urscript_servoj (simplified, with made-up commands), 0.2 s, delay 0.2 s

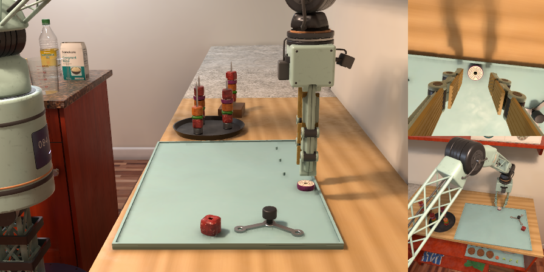R joints 28 55 69 0 56 -27, 891 -456 956, 0 0 -100, -2 -100 0, 54. Torso joints 159. Base. Camera 745 -1412 1308, -7 95 -30, 100 6 -3
servoj([0.4877, 0.9637, 1.2035, 0.0027, 0.9731, -0.4672])
rq_move(176)
set_torso([0.159])
set_base([0.000, 0.000, 0.0000])

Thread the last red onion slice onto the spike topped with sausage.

servoj([0.4853, 1.0001, 1.2153, 0.0014, 0.9241, -0.4641])
set_base([0.000, 0.000, 0.0002])
